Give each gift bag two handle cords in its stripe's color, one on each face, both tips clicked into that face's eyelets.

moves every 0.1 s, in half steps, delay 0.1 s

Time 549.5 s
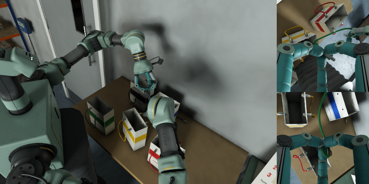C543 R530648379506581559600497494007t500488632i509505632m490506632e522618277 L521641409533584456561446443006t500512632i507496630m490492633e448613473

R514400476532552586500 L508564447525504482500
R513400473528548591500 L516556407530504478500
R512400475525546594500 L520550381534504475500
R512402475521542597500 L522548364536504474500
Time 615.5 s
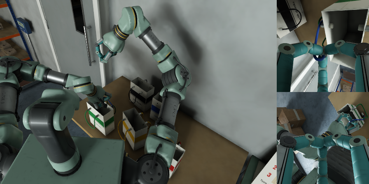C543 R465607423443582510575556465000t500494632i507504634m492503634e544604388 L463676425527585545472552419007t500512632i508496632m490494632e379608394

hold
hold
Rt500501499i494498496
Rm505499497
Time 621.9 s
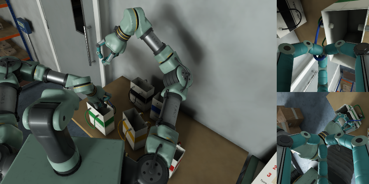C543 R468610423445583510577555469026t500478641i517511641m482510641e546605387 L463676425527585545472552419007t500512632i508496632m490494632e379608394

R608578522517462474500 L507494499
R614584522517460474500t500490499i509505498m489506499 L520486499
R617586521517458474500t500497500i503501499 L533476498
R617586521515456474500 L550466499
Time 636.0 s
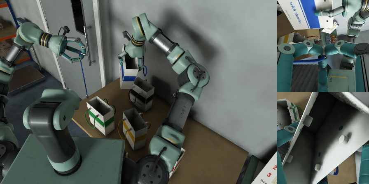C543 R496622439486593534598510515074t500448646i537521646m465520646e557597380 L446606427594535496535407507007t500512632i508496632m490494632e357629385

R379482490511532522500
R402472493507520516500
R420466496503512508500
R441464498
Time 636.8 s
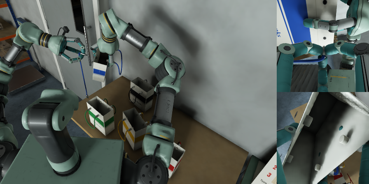C543 R468615438482589542598521496074t500448646i537521646m464520646e536594387 L445606427594534496535406507007t500512632i508496632m490494632e357629385

hold
hold
hold
hold
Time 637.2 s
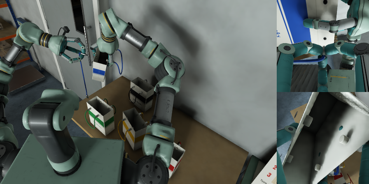C543 R468614438482589542598521497074t500448646i537521646m464520646e535594387 L446606427594535496535406507007t500512632i508496632m490493632e357629385

Rt500511500i498495500
R506498496
R508498497
hold
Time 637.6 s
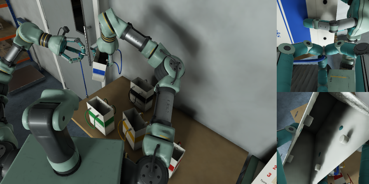C543 R468614438482589542598521497074t500448647i537521646m464520646e535594387 L445606427594534496535406507007t500512632i508496632m490493632e357629385

hold
hold
hold
hold
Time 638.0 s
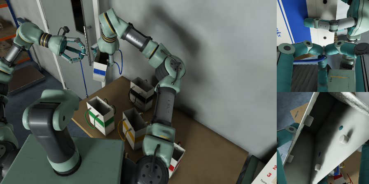C543 R468615438482589542598521497074t500449647i537521646m464520646e536594387 L445606427594534496535406507007t500512632i508496632m490493632e357629385

hold
hold
hold
hold
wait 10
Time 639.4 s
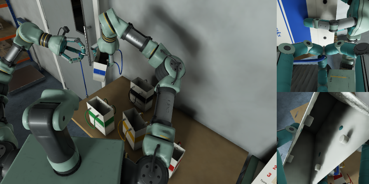C543 R468614438482589542598521497074t500449647i537521646m464520646e536594387 L445606427594534496535406507007t500512633i509496632m490493632e357629385

hold
hold
Ri499494499
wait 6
Li477512478m522515478
hold
hold
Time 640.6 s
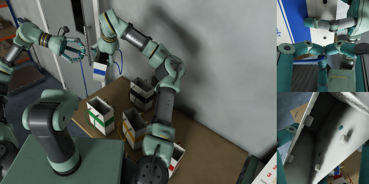C543 R468614438482589542598521497074t500449647i537520646m465520646e536594387 L445606427594534496535406507007t500512633i509496632m490493632e357629385

hold
hold
hold
L506498496501500498500
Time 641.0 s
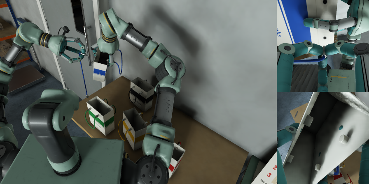C543 R468614438482589542598521497074t500449647i537520646m465520646e536594387 L445606427594534496535406507006t500512633i508496632m490494633e357629385

L512500496500500496500
L520502497500500494500m523514477
L527504498499498491500
L529504499499498491500
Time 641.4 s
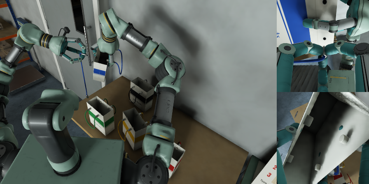C543 R468614438482589542598521497074t500449647i537520646m465520646e536594387 L447606427594533496533406507006t500512633i508496632m490494633e357630386

L527504498499498491500
L522502498
L516502498
L514500497
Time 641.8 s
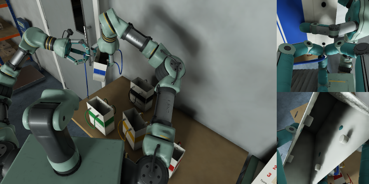C543 R468615438482589542598521497074t500449647i537520646m465520646e536594387 L451607428596528496528404508006t500512633i508496632m490494633e359634387

L512500496
L510500496
L508498497
L506498496
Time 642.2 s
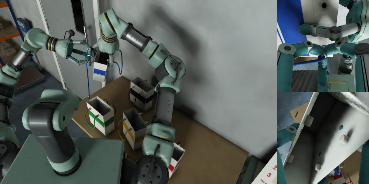C543 R468614438482589542598521497074t500449647i538521646m465520646e536594387 L453608428596528497528404508006t500512633i508496632m490494633e360634387

hold
hold
hold
L506498496
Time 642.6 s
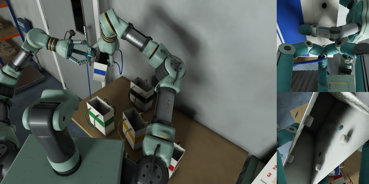C543 R468615438482589542598522497074t500449647i538521646m465520646e536594387 L453608428596528497528404508006t500512633i508496632m490494633e360634387

R502498494499502502500 L510498496
R503498493499506504500t500507499i492497498m506496498 L517500496
R503498493499508504500 L521502496i478511479m523515476
R503498493500510504500t500513499i488493498m510492497 L525502497
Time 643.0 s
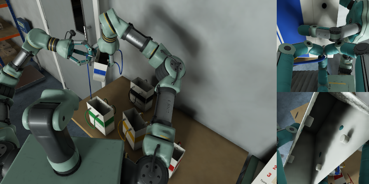C543 R468615438482589542597522496074t500449647i538521646m466521646e536595387 L454608428596528497528404508006t500512632i508496632m490494633e360634387

R504500491498510506500i490491498m510489496 L527504496
R502500490498510506500i490489498m509487496 L529504497
R500498489498510506500m508486497 L530506495
R499498491499508504500t500511499m507486497 L527504496
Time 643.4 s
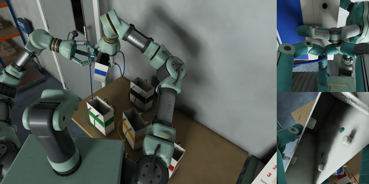C543 R469615437481589542596525490071t500452647i535524646m468525645e537596387 L457609428596528497528404508007t500512632i508496632m489494632e362635388

R497496492499506502500i490489498m506485497 L527504496
L526504495
R490494492500504500500i489490498m508487497 L523504496i477512478m523514478
hold
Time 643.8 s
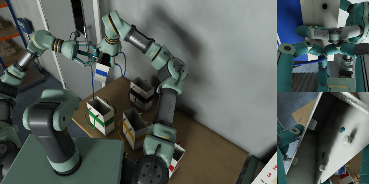C543 R471616437481589542595527487071t500454647i536525646m469527645e539596387 L459609428596528497528404508007t500512632i508496632m489494632e363635389

hold
hold
hold
hold
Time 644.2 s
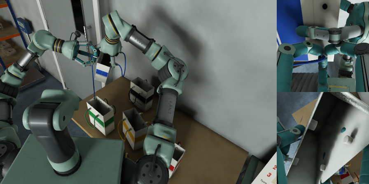C543 R471616437480588542595527487071t500456647i537526646m470529645e539597387 L459609428596528497528404508007t500512632i508496632m489494632e363635389

hold
hold
hold
hold
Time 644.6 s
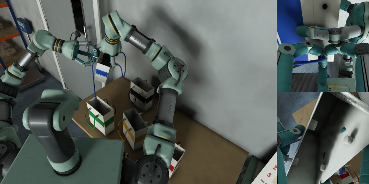C543 R471616437480588542595527487071t500456647i537526646m470529645e539597387 L459609428596528497528404508007t500512632i508496632m489494632e363635389

hold
L519504495
L521504496
L523504496
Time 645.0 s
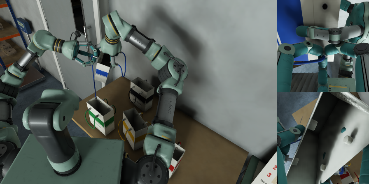C543 R471616437480588542595527487071t500456647i537526646m470529645e539597387 L459609428596528497528404508007t500512632i508496632m489494632e363635389

L523504496
L523504496
L521504496
L517504496
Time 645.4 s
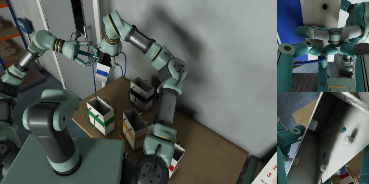C543 R471616437480588542595528487072t500456647i537526646m470529645e539597387 L460609428596528497528404508007t500512632i508496632m489493632e363635389

R488494493501502498500 L510502496
R488494493501500496500 L500500496
R487494495501498496500 L489496496
R489492496501498496500 L482494497
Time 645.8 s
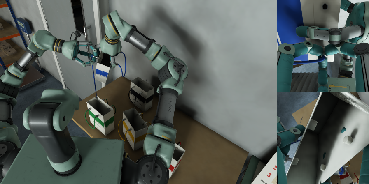C543 R470616437480588542596527489071t500455647i536526646m470528645e539597387 L459609427596528496528404508007t500512632i508496632m489494632e363635389

R493494495501498496500 L477492497
R497494497t500509498i490491498m508489497 L481492499
Ri492492498m508492497 L488492497
L494494498
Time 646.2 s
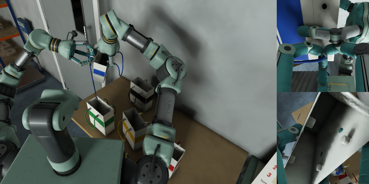C543 R468615437481588543596525490068t500452647i533523646m469522644e537595387 L455608428596528496528404508006t500512632i508496632m489494632e361634388

R505496498500500500500i495492499m507496499
hold
hold
hold
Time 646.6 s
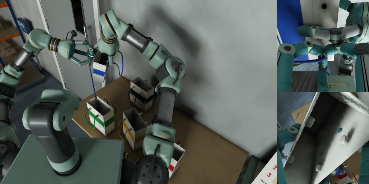C543 R468615437482589543596525490068t500451647i533522646m471522644e537595387 L455608428596528496528404508006t500512633i508496632m489494633e361634388

Ri495491499m505497499 Lt500485489i481511483m520511483
Lt500494496i492505494m509505494
Lt500501500i501500500m499500500
Lt500502500i502499500m498499500
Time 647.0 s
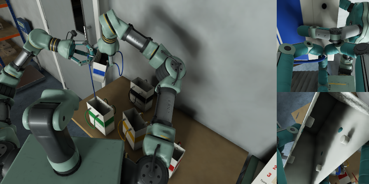C543 R468615437482589543596525490068t500451647i534521646m471522644e536595387 L455608428596528496528404508007t500513633i508496632m489494633e361634388

Lt500503500i503498500m497498500
Lt500504499i503498499m497498499
Ri495490498m505497499 Lt500511499i511493500m491495499
Lt500517501i517490500m485492500
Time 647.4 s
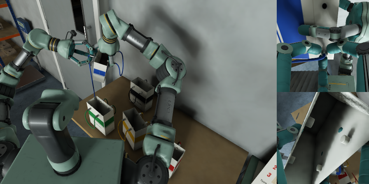C543 R469615437482589543596525490068t500451646i534522646m471523644e537595387 L454608428596528497528404508015t500517633i511494632m486492633e360634388

Lt500513500m488493500
Li509494500
Lt500502500
Ri496490499
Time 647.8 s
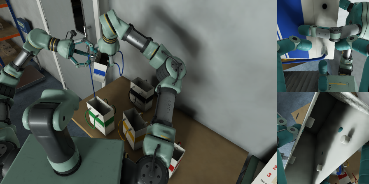C543 R469615437481589543596525490068t500451646i534521646m472523644e537595387 L454608428596528497528404508047t500532633i527485632m473484633e360634388

hold
L500498496
L497496497t500500499
L481494499
L468494500497498503500
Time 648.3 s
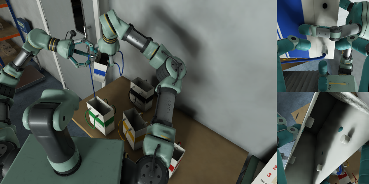C543 R469615437481589543596525490068t500451646i535521646m472523644e537595387 L454608428596528497528404508048t500532633i527484632m472484633e360634387

L455510499489494511500
R501496496501498498500i495490498m503496499 L454532497477490519500
R501494498501494496500 L455564493464482531500
R500494500501492496500 L461588491452474539500
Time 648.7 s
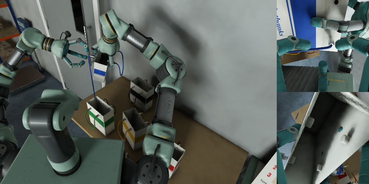C543 R469615437482589543597524491068t500451646i535521646m472523644e537595387 L446611428594534498534407517048t500532632i527484632m472484633e356633385

R499494502501492496500 L466606488445464547500
R500496500501492496500 L472616489443456550500
R502496501 L484624487447450552500
R503496499 L495628485450446549500t500497500i497502500m503502500
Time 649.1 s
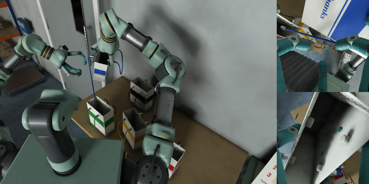C543 R468614438482589542597522496068t500451646i535521646m472523644e536594386 L440631427582558502548430553048t500532632i527484632m472484633e350631381

L507628483455444547500t500498501i497502499m503502499
L513624484459442544500t500492498i490506495m510506495
L514608486467448539500t500500501i500501500m501500500
L513586488477454532500t500499500i501500501m499499501
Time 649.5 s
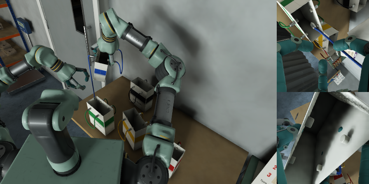C543 R468614438482589542598522496068t500451646i535521646m472523644e536594386 L439654425561579508540461583036t500527632i522487630m478488630e350630380

L510556491485470520500t500501501i503498503m497498503
L507530494493482512500
hold
L501500496
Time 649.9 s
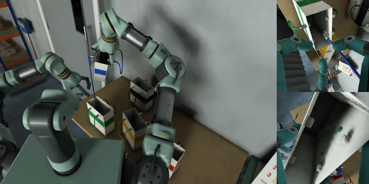C543 R468614438482589542598522496068t500451646i535521646m472523644e536594386 L440664424549586510529473592040t500528633i524486633m476486633e353631383

hold
Rm502496500
hold
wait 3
L503496497
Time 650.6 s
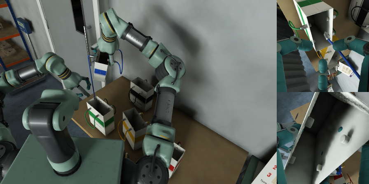C543 R468614438482589542598522496068t500451646i535521646m472523644e536594386 L440664424549587510528473592040t500528633i524486633m476486633e353631383

hold
hold
L507502499
L513510501503498499500
L520522504504496500500
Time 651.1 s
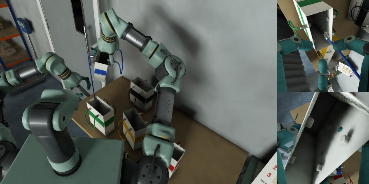C543 R468614438482589542598522496068t500451646i535521646m472523644e536594386 L441664424549587510528473592040t500528633i524486633m476486633e353631383

L528530505509494499500t500494500i496502500m504502500
L534536507511494500500i496503500m505503500
L536540508512494498500t500495500i495503500
L532540506512494498500t500497500i495503500m505503500
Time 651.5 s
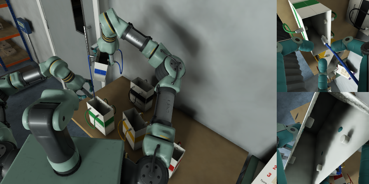C543 R468614438482589542598522496068t500451646i535521646m472523644e536594386 L445669426549586515526469592034t500524633i522487633m478487633e355634384

L530534506512494498500t500498500i495503500m505503500
L521524502t500497500i495503500m505503500
L513512501t500497500i495503500m505503500
L506504500t500496500i495503500m505503500
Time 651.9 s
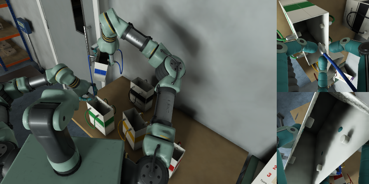C543 R468614438482589542598522496068t500451646i535521646m472523644e536594386 L450675427549584522522463590023t500520633i516491633m484491633e358639386

Lt500496500i495503500m505503500
Lt500496500i495503500m505503500
Lt500495500i495503500m505503500
Lt500500499i495503499m501501499
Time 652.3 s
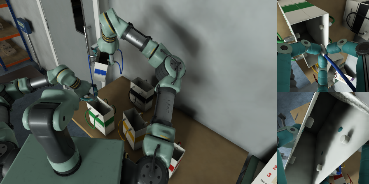C543 R468614438482589542598522496068t500451646i535521646m472523644e536594386 L450676428549584522522463590011t500516633i511494633m489494633e358639386

Lt500494495i491505492m509505492
Lt500487490i483510483m517510483
Lt500482487i479512477m522513477
Lt500483488m522513479
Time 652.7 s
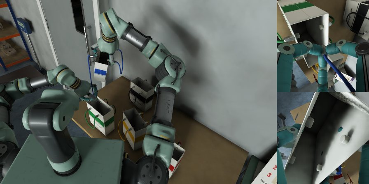C543 R468614438482589542598522496068t500451646i535521646m472523644e536594386 L450676428549584522522463590007t500514632i508495632m491494632e358639386

L501498496
hold
Lm521514478
hold
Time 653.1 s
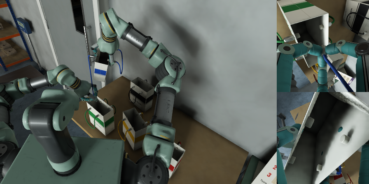C543 R468614438482589542598522496068t500451646i535521646m472523644e536594386 L450676428549584522522463590007t500514632i508495632m491494632e358639386

hold
L494492498503502499500
L485484500505508498500
L462468502510518496500
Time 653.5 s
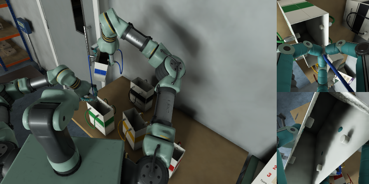C543 R468614438482589542598522496068t500451646i535521646m472523644e536594386 L450676428549584522522463590007t500514632i508495632m491494632e358639386

L439450506516530493500
L418430510526542489500
L409414513534552486500
L416404516541558484500
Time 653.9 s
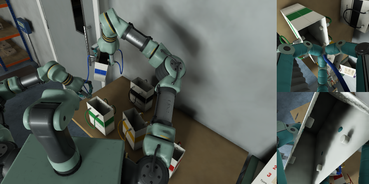C543 R468614438482589542598522496068t500451646i535521646m472523644e536594386 L441669429556580521534454582006t500514632i508495632m491494632e350637380

L436396520549564485500
L463390522558568484500
L486384524565568483500
L498382525571566483500
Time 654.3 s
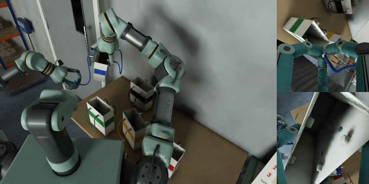C543 R468614438482589542598522496068t500451646i535521646m472523644e536594386 L429652433570569519553432550006t500514632i508495632m491494632e342634373

L505382526574564482500
L507382525578560482500
L511386522578554482500
L520394519574546482500t500482487i478513478m523514477
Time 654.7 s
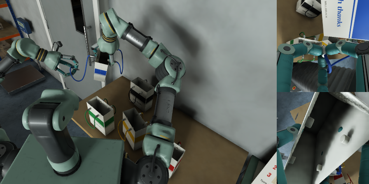C543 R468614438482589542598522496068t500451646i535521646m472523644e536594386 L429632437583553515554416496006t500514632i508495632m491494632e345631376

L535404516569538485500
L550412514562532486500
L560420511558526489500
L565428509552522489500
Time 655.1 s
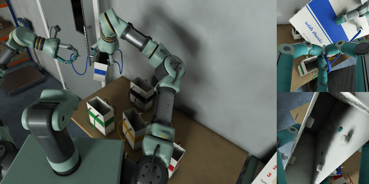C543 R468614438482589542598522496068t500451646i535521646m472523644e536594386 L434614441591539512539423449006t500513632i508495633m491494633e351629381

L564434506549518492500
L554444505540516492500
L542456502533512494500
L525472502521506496500
